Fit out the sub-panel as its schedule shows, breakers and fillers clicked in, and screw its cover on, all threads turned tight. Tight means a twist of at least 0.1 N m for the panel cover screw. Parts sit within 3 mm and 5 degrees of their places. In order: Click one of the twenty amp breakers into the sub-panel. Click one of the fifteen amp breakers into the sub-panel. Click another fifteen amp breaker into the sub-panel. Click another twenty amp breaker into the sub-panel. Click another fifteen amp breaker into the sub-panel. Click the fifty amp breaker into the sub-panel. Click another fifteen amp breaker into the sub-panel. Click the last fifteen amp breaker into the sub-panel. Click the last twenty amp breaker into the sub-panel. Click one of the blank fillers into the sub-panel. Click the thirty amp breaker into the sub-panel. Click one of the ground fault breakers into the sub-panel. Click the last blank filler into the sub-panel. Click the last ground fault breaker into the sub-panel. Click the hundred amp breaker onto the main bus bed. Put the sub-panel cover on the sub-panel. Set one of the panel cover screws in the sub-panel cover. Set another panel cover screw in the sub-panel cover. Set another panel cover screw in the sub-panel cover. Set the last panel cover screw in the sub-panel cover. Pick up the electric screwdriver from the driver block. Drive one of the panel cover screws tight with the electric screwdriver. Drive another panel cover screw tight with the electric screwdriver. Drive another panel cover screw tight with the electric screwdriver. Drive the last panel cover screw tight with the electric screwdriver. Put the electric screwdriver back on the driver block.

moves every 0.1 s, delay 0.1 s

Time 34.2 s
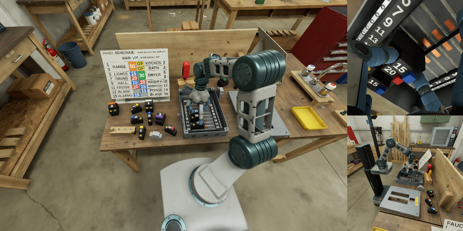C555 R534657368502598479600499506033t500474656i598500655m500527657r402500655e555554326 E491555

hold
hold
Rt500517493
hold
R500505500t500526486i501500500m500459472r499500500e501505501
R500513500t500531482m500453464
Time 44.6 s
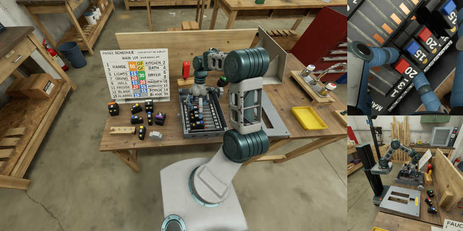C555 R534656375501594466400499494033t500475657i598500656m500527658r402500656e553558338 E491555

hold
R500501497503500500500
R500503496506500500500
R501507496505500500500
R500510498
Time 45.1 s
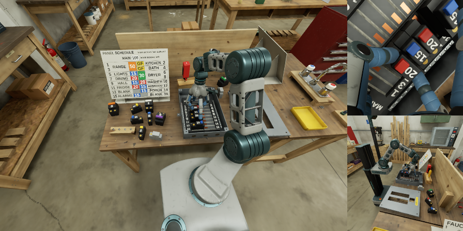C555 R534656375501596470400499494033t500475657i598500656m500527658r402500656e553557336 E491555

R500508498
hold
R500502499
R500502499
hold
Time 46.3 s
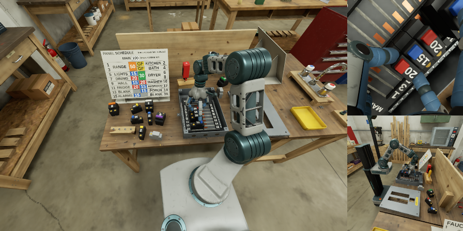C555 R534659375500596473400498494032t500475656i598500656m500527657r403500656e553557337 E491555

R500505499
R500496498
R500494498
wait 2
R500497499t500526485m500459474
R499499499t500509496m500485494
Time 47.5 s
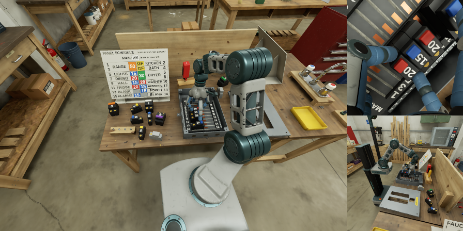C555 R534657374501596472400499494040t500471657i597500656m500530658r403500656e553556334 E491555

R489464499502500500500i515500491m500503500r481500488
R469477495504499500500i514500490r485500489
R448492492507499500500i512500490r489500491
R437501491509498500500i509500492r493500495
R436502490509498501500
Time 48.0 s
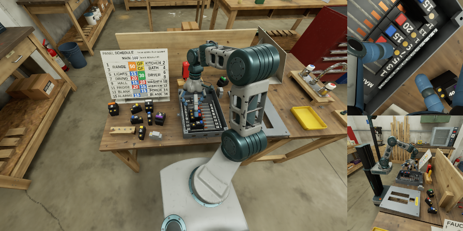C555 R522644373501598478400499493052t500464657i618500643m500536658r381500642e549550328 E491555

R437502490509498501500i503500498r498500498
R436502491509498501500e473502495
R436501491509498501500
R437501490510498502500
R437502490510498502500
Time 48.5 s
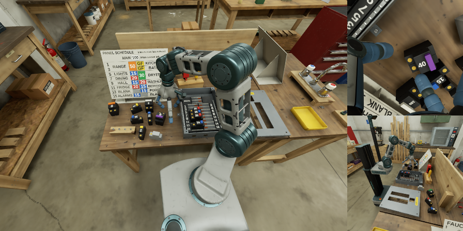C555 R488644368501600495401500489052t500464657i624500638m500536658r376500638e534550325 E491555

R437502490510498501500
R437502491509498501500
R437502491509499502500
R440505491509499502500
R447509491509498501500
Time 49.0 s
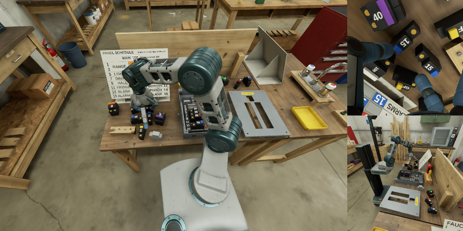C555 R455645364498599512401500487052t500464657i624500638m500536658r376500638e514553323 E491555

R464517494506499501500
R482522498503499501500e484513500
R496516501
R500506500
hold
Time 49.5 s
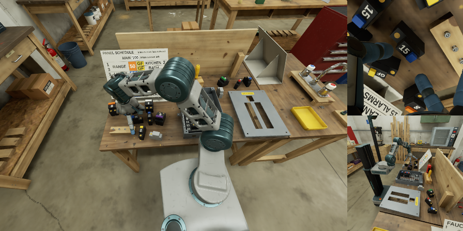C555 R439653362497598520401500485052t500464657i624500638m500536658r376500638e500559322 E491555

hold
hold
hold
R501512501
R501524502500501500500
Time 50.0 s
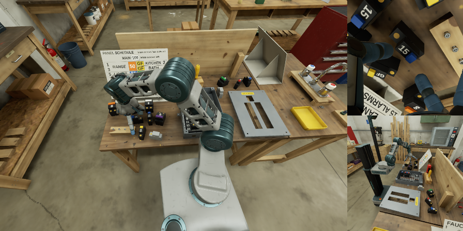C555 R438653362497598520401500485052t500464657i624500638m500536658r376500638e500559323 E491555

R501528502
R501523500
R501513499
hold
R500500500
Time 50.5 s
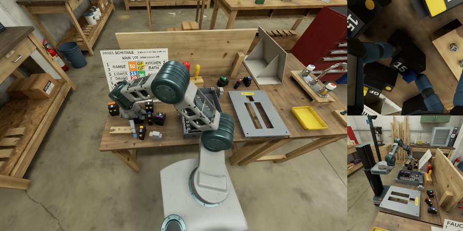C555 R439664362497598520401500485052t500464657i624500638m500536658r376500638e496563324 E491555

Rt500500501
hold
Rt500511501m500488500
Rt500512500
R499501500t500504498m500495498
Rt500507495i498500502m500486493r502500502
Rt500514492i494500505m500476487r506500505
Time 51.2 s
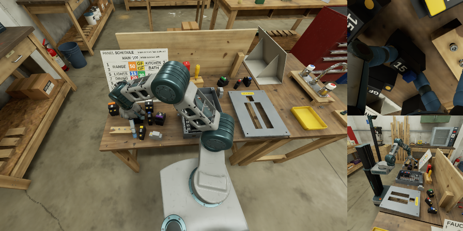C555 R439664362497598520401500485037t500472658i624500638m500529658r376500638e496562324 E491555

Rt500512494i493500506m500481491r507500506
Rt500513495i493500506m500480491r507500506
Rt500514494i493500505m500478489r507500505
Rt500516493i493500505m500475487r507500505
Ri493500505r507500505
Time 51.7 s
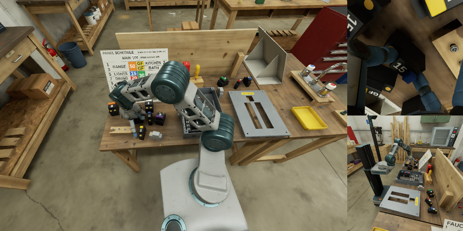C555 R439665362497598520401500485034t500473656i616500645m500526656r384500645e496563324 E491555

Ri493500505m500474487r507500505
Rt500516493i493500505r507500505
R500491500
R500477500i499500500r501500500
R502463501500502500500i504500498r496500498
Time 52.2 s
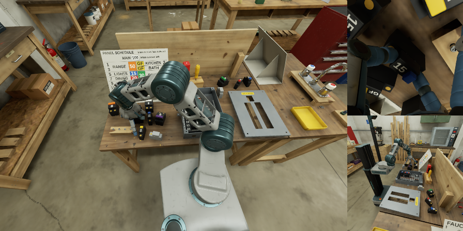C555 R439663362497598520401500485034t500473656i605500653m500526656r395500653e497562324 E491555

R505454501500505500500i503500498r497500498
R513456503498513501500i499500500r501500500
R524466505497524502500i499500500r501500500
R533479507496532502500i498500501r502500501
R536488507496534502500i495500502r505500502
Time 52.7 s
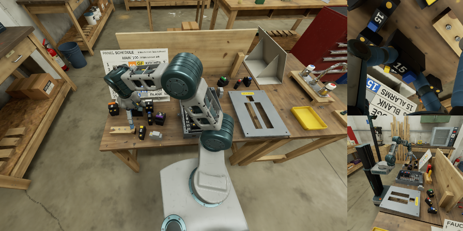C555 R444643363499598519400498505034t500473656i606500652m500526656r394500652e506554322 E491555

R536492508497535502500
R536492508497535501500i495500503r505500503
R536492508497535501500i495500502r505500502
R536493507497535501500e522499502
R536493508497536501500
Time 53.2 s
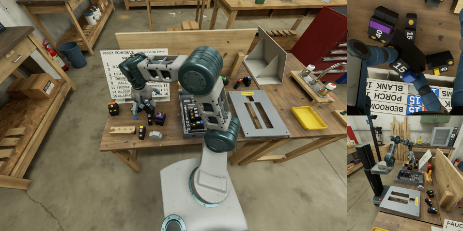C555 R463638367505599512423497563034t500473656i600500655m500526656r400500655e517551323 E491555

R536492508497535500500
R535492508498535500500
R536493507498535500500
R537493507498536500500
R536493508498536499500
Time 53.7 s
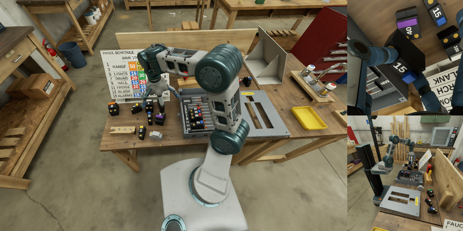C555 R480635370508600504471499596034t500473656i597500655m500526656r403500656e529550323 E491555

R535492508498535499500
R536492508498535499500
R537493508499535498500
R536493508499535498500
R535492508498535498500
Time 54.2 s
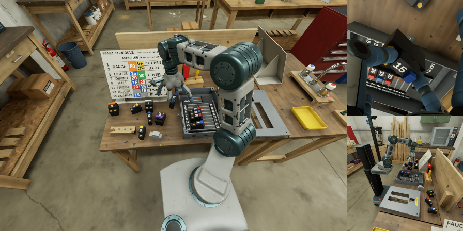C555 R501631374509599494541502591034t500473656i597500655m500526656r403500655e538548323 E491555

R537492508498535497500
R536493508498535497500e517502503
R535493507498535497500
R536495507498534497500
R534499507498533497500
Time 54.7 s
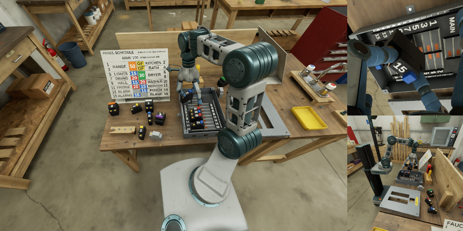C555 R520627378507599485588501548034t500473656i597500655m500526656r403500655e547548324 E491555

R529509506498528498500
R521522504498520499500
R512531503499512500500
R504532501
R501523500500501500500
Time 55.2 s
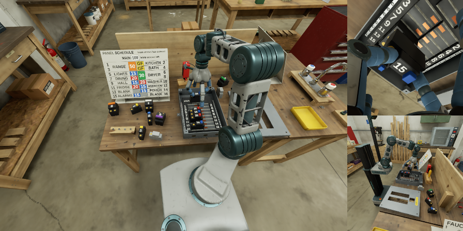C555 R533634381502598480600500507034t500473656i597500655m500526656r403500655e552549328 E491555

R500511500
hold
hold
hold
R499510500
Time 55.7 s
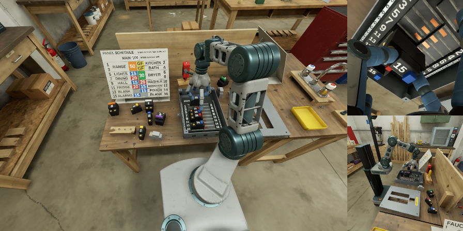C555 R534641381501598479600500506034t500473656i597500655m500526656r403500655e551550330 E491555

R500521499
R500527499501499499500
R500527500
R500523500
R500520500
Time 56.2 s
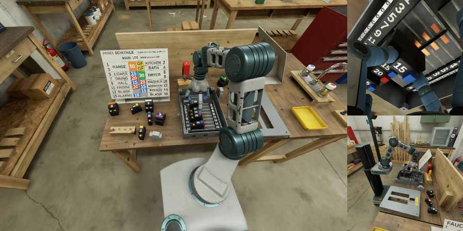C555 R534650381502598480600499506034t500473656i597500655m500526656r403500655e550552333 E491555

R500517500
R500514500
R500508499
hold
hold
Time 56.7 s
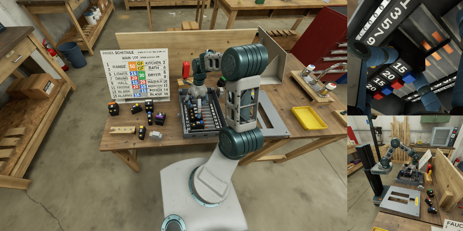C555 R534659381502598480600499507034t500473655i597500655m500526656r403500655e549554336 E491555

R500509500t500519491i501500500m500469482r499500500e502506503
R500515500t500529484m500457469
R500516500t500530482m500455467
hold
Ri499500500r501500500
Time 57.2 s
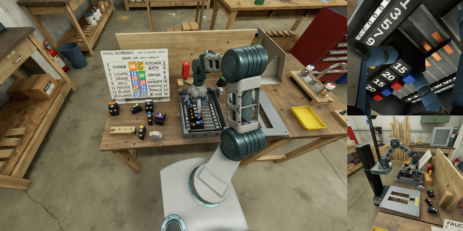C555 R533660382502598481600499507033t500474655i598500655m500526655r402500655e550555338 E491555

hold
hold
R500504500
R500496500
R500494500
R500494500
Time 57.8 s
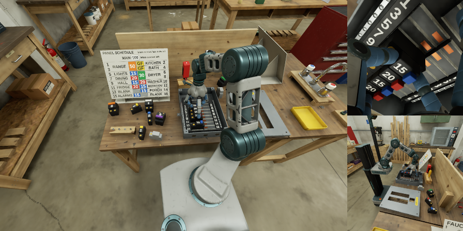C555 R534659380503598481600498507033t500474654i597500655m500526655r403500655e550555336 E491555

hold
hold
R499497500t500516493m500474487
R499499499t500501500m500500499
Rt500498500m500502500
R499497499t500496500m500503500
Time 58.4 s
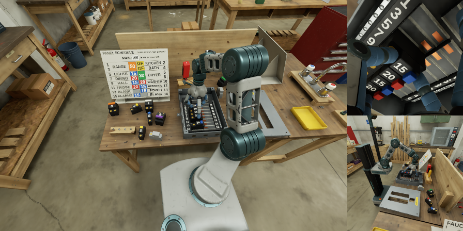C555 R533659380502598481600499507036t500473655i597500655m500528656r403500655e550555336 E491555

R500487499
R500475500t500499500i502500499m500502499r498500499
R497465500500499500500t500499500i505500498r495500498
R491464500500497500500t500497501i515500492m500503500r485500492
R470476501501489500500t500496501i516500491m500503501r484500491
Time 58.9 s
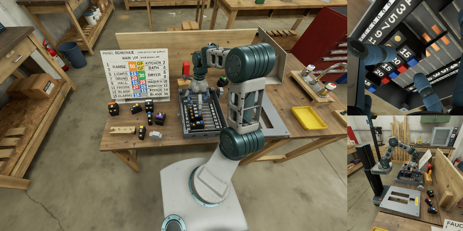C555 R532648380502598481600499508043t500470655i600500654m500532656r400500654e550552332 E491555

R450491501503482499500t500496502i514500491m500503502r486500491
R437500501504477499500i513500491r488500491
R435501501504476500500i510500492r490500492
R436501502504476501500t500499500i507500494m500501500
R436501502505477501500r496500496e464509505
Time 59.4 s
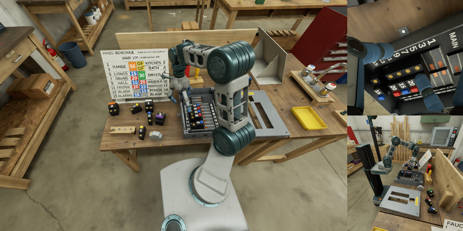C555 R505644381508599489591497542051t500465657i621500641m500535658r379500641e537551332 E491555

R436502501505477501500i502500498e464512505
R437501501504477501500e462510504
R437501502504476502500r499500499e461509504
R436502502504476503500r499500500
R437501501504477503500
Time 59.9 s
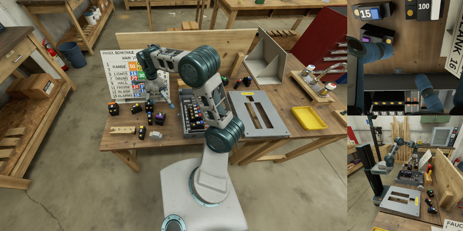C555 R472644383508600500565495576052t500464657i624500638m500536657r376500638e517556335 E491555

R437501501504477503500
R436501502503477503500
R437501502503477504500
R438501502503477504500
R438501502503476505500
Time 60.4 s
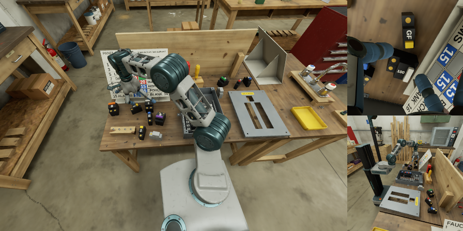C555 R441645384502600506532493594052t500464657i624500638m500536657r376500638e495564337 E491555

R437501502503476505500
R438502503502477505500
R440505502501478504500e459533505
R447509502501481504500e463535505
R464517502501487503500
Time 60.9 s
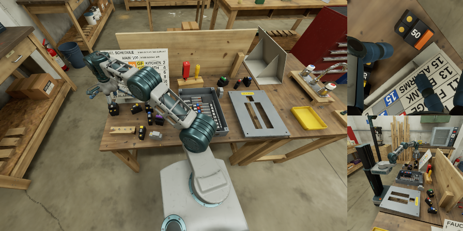C555 R405646385491599508487491599052t500464657i624500638m500536657r376500638e473577339 E491555

R482521502501493503500
R495515502
hold
R500500500
hold
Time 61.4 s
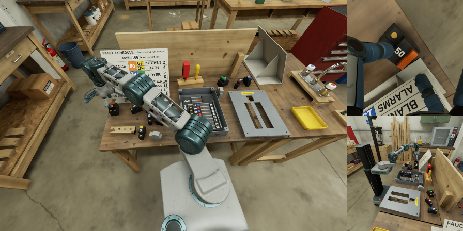C555 R398653385487599508478490597052t500464657i624500638m500536657r376500638e466585340 E491555

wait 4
R501500501
hold
hold
hold
R500512500
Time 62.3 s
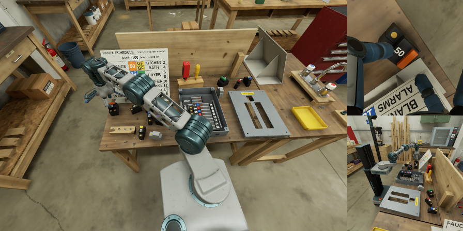C555 R398653386487599508479490597052t500464657i624500638m500536657r376500638e466585340 E491555

R499523500
R499527500
R500523500
R501514500
hold
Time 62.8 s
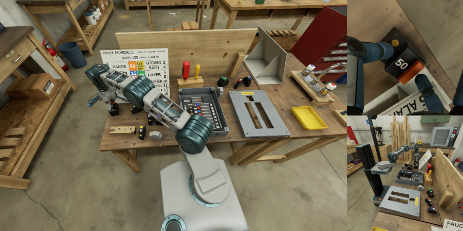C555 R398663386488599508479490597052t500465657i624500638m500536657r376500638e466588341 E491555

hold
hold
Rt500499501
hold
Rt500510501m500488500
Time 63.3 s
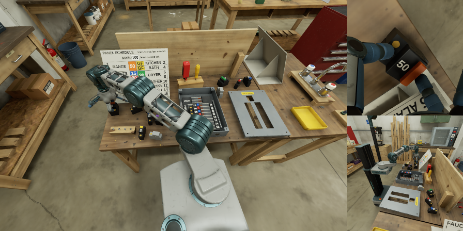C555 R398663386487599508479490597051t500466657i624500638m500536657r376500638e466589341 E491555

Rt500511500
Rt500503500m500498500
Rt500504497i498500501m500490495r502500502
Rt500511494i495500504m500479489r505500504
R500500500t500516491i493500506m500472485r507500506
